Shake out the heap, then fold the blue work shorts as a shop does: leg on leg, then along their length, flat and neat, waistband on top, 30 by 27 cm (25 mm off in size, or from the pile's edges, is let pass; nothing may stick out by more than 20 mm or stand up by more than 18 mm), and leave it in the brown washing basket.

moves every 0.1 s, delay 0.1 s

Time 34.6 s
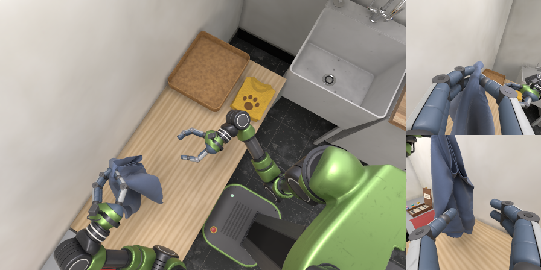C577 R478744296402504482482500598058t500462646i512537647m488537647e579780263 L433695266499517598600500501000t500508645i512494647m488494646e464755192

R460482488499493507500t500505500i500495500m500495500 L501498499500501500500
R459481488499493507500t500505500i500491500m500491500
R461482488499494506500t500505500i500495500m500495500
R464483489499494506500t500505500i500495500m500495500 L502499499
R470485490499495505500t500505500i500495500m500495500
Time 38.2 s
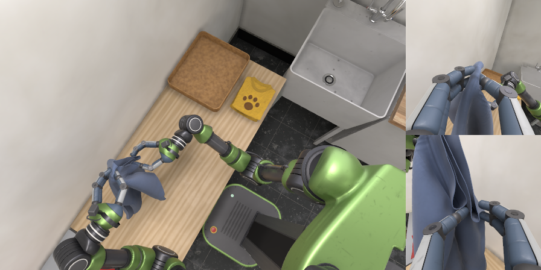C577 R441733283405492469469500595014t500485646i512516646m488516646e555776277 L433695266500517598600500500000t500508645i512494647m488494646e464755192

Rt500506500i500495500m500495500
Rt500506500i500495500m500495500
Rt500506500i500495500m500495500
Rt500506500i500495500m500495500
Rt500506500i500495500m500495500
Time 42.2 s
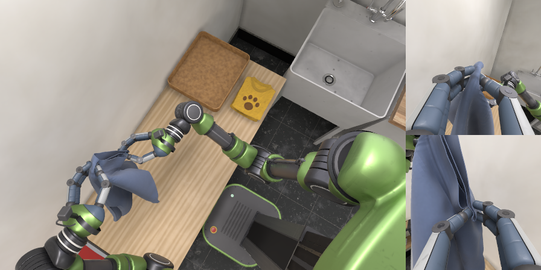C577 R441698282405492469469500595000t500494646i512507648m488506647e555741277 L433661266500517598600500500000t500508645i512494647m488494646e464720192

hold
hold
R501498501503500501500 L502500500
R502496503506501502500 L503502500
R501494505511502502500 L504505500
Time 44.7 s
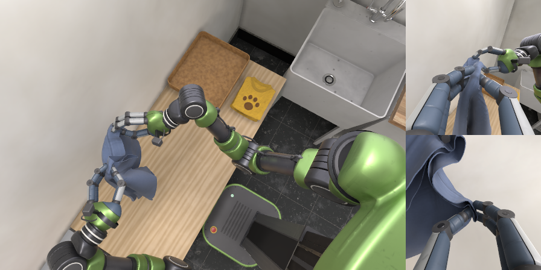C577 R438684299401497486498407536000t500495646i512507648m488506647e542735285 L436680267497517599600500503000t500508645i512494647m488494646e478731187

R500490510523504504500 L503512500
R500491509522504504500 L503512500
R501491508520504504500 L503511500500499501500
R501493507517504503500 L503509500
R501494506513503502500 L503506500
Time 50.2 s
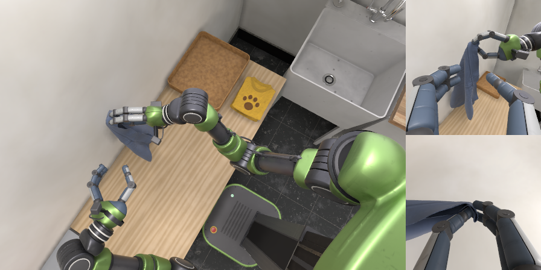C577 R437680303401494491506400501000t500495646i512507648m488506647e540734284 L437686267496517598600500504045t500532645i512469647m488469646e482733186

L501501489t500501500i500499500m500499500
L501503477500499500500t500504500i500496500m500496500
L500508460500498499500
L500512450500497499500t500504500i500496500m500496500
L503518449500496500500t500505500i500495500m500495500
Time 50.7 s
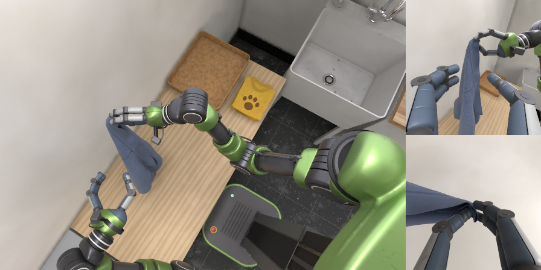C577 R437681304401494491506400501000t500495646i512507648m488506647e540734284 L437688258494517598600500506052t500535645i512466647m488466646e484735181

L507522455500495500500
L512528466501495500500
L515533476502494500500
L516540483503493501500
L516546486503493501500
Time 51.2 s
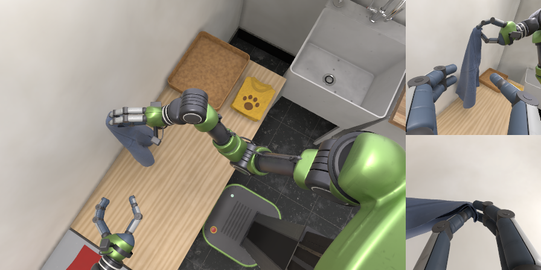C577 R437680303401494491506400501000t500495646i512507648m488506647e540734284 L440699244487515598599500513060t500539645i512462647m488462646e499741173

L515553487502492501500
L514559488502493500500
L513566490502492500500
L511571492503493500500
L510573494502493501500
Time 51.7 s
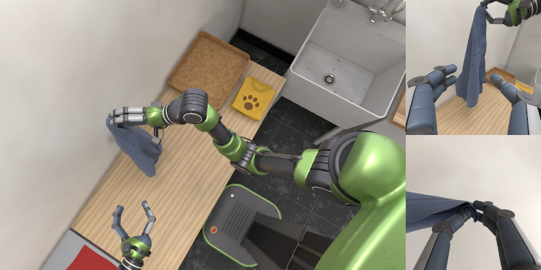C577 R437680303401494491506400501000t500495646i512507648m488506647e540734284 L445723240477511597597499523060t500539645i512462647m488462646e521745169

L508572496502493501500
L506564497501494501500
L505552498501495500500
L503534499
hold
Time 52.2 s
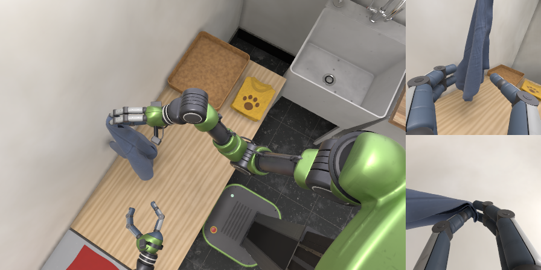C577 R437680303401494491506400501000t500495646i512507648m488506647e540734284 L447746239470509595595499531060t500539645i512462647m488462646e532744167

hold
hold
hold
hold
hold
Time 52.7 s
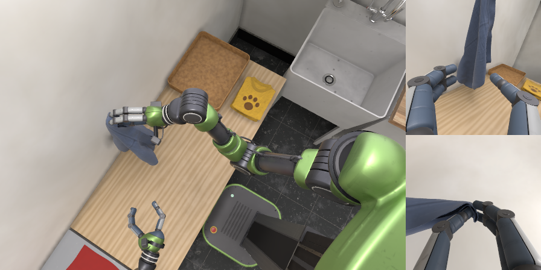C577 R437680303401494491506400501000t500495646i512507648m488506647e540734284 L447748239469509595595499531060t500539645i512462647m488462646e533744167

hold
hold
hold
hold
hold
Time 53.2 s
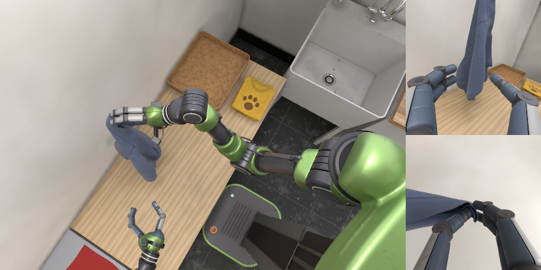C577 R437680303401494491506400501000t500495646i512507648m488506647e540734284 L447748239469509595595499531060t500539645i512462647m488462646e533744167

hold
hold
hold
hold
hold
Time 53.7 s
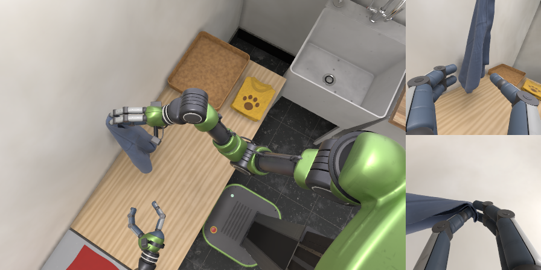C577 R437680303401494491506400501000t500495646i512507648m488506647e540734284 L447748239469509595595499531060t500539645i512462647m488462646e533744167

hold
hold
hold
hold
hold
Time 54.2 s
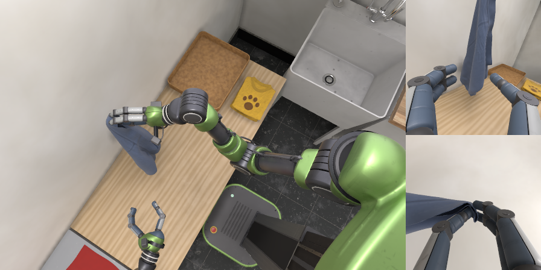C577 R437680303401494491506400501000t500495646i512507648m488506647e540734284 L447748239469509595595499531060t500539645i512462647m488462646e533744167

hold
hold
hold
hold
hold
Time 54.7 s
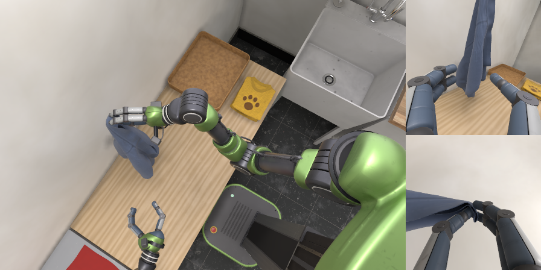C577 R437680303401494491506400501000t500495646i512507648m488506647e540734284 L447748239469509595595499531060t500539645i512462647m488462646e533744167

hold
hold
hold
hold
hold
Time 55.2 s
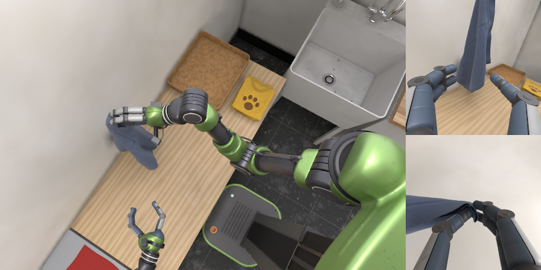C577 R437680303401494491506400501000t500495646i512507648m488506647e540734284 L447748239469509595595499531060t500539645i512462647m488462646e533744167

hold
hold
hold
hold
hold
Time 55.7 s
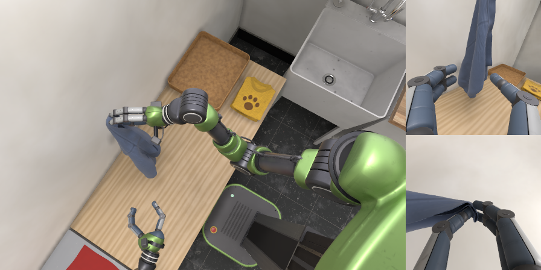C577 R437680303401494491506400501000t500495646i512507648m488506647e540734284 L447748239469509595595499531060t500539645i512462647m488462646e533744167

hold
hold
hold
hold
hold
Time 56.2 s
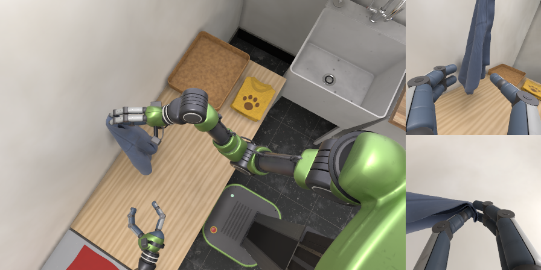C577 R437680303401494491506400501000t500495646i512507648m488506647e540734284 L447748239469509595595499531060t500539645i512462647m488462646e533744167

hold
hold
hold
hold
hold
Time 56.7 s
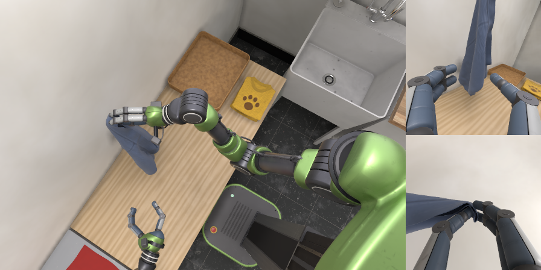C577 R437680303401494491506400501000t500495646i512507648m488506647e540734284 L447748239469509595595499531060t500539645i512462647m488462646e533744167

hold
hold
hold
hold
hold
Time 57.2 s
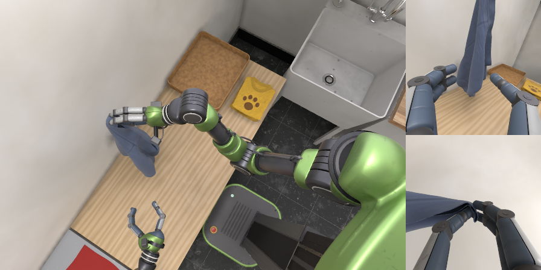C577 R437680303401494491506400501000t500495646i512507648m488506647e540734284 L447748239469509595595499531060t500539645i512462647m488462646e533744167

hold
hold
hold
hold
hold
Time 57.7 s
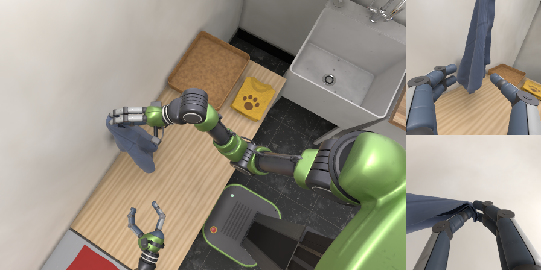C577 R437680303401494491506400501000t500495646i512507648m488506647e540734284 L447748239469509595595499531060t500539645i512462647m488462646e533744167

hold
hold
hold
hold
hold
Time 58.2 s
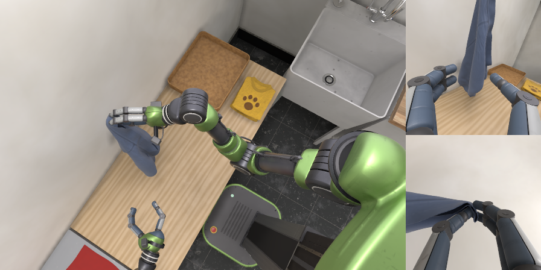C577 R437680303401494491506400501000t500495646i512507648m488506647e540734284 L447748239469509595595499531060t500539645i512462647m488462646e533744167

hold
hold
hold
hold
hold
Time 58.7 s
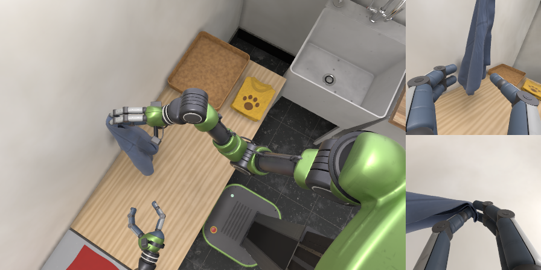C577 R437680303401494491506400501000t500495646i512507648m488506647e540734284 L447748239469509595595499531060t500539645i512462647m488462646e533744167

hold
hold
hold
hold
hold
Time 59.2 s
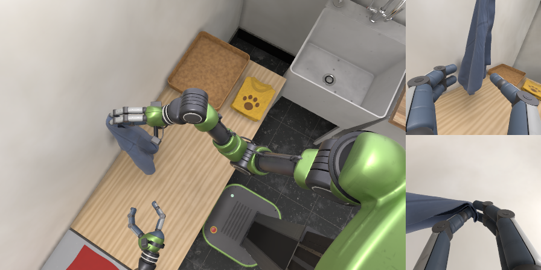C577 R437680303401494491506400501000t500495646i512507648m488506647e540734284 L447748239469509595595499531060t500539645i512462647m488462646e533744167

hold
hold
hold
hold
hold
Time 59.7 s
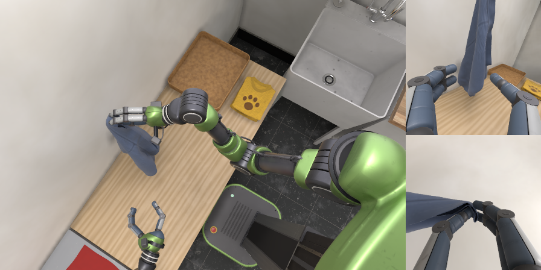C577 R437680303401494491506400501000t500495646i512507648m488506647e540734284 L447748239469509595595499531060t500539645i512462647m488462646e533744167

hold
hold
hold
hold
hold
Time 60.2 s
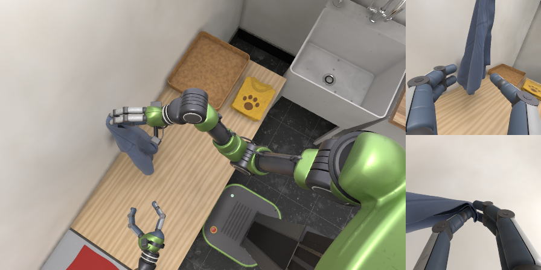C577 R437680303401494491506400501000t500495646i512507648m488506647e540734284 L447748239469509595595499531060t500539645i512462647m488462646e533744167

hold
hold
hold
hold
hold
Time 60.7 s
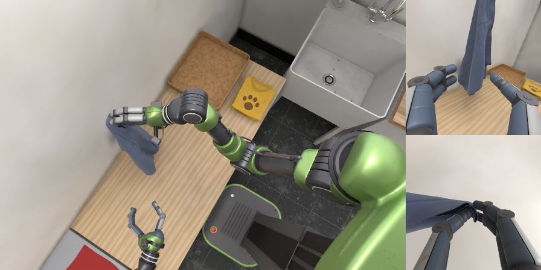C577 R437680303401494491506400501000t500495646i512507648m488506647e540734284 L447748239469509595595499531060t500539645i512462647m488462646e533744167

hold
hold
hold
hold
hold
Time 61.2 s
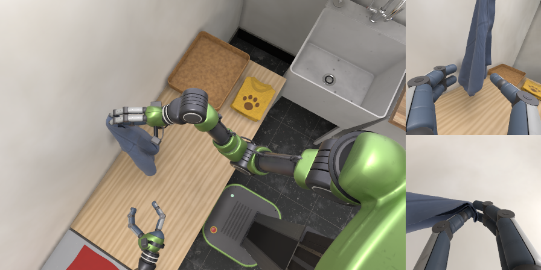C577 R437680303401494491506400501000t500495646i512507648m488506647e540734284 L447748239469509595595499531060t500539645i512462647m488462646e533744167

hold
hold
hold
hold
hold
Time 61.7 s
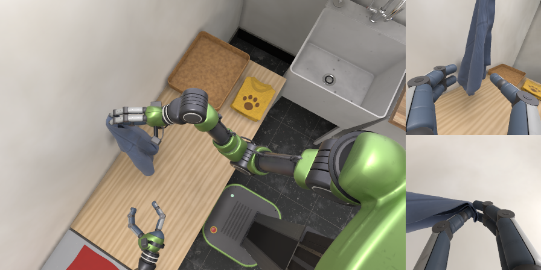C577 R437680303401494491506400501000t500495646i512507648m488506647e540734284 L447748239469509595595499531060t500539645i512462647m488462646e533744167

hold
hold
hold
hold
hold
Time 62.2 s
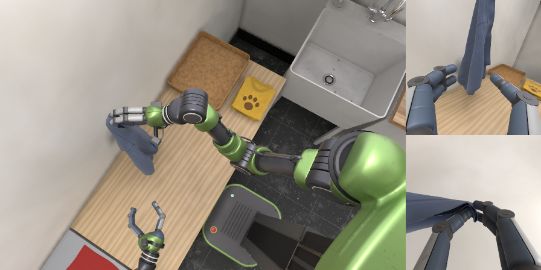C577 R437680303401494491506400501000t500495646i512507648m488506647e540734284 L447748239469509595595499531060t500539645i512462647m488462646e533744167

hold
hold
hold
R501499498500503500500 L503501501501498501500t500499500i500501500m500501500
R501498497500506500500 L505503504501496501500m500500501
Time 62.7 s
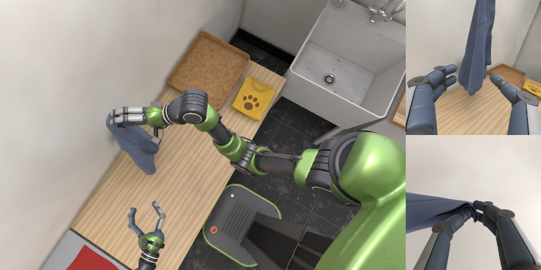C577 R437681303401494491505400501000t500495646i512507648m488506647e540734284 L447748239469509595595499531060t500539645i512462647m488462646e533744167

R501498495500510500500 L509507508501493501500t500496500i500503500m500503500
R501497494500513500500 L511509511501490501500t500497500i500503500m500503500
R500498493500516500500 L513511513501488501500t500494499i500505499m500505499
R500497492500517500500 L514512514502487501500t500497500i500503500m500503500
R499498492500518501500 L514512515502486501500t500496500i500503500m500503500
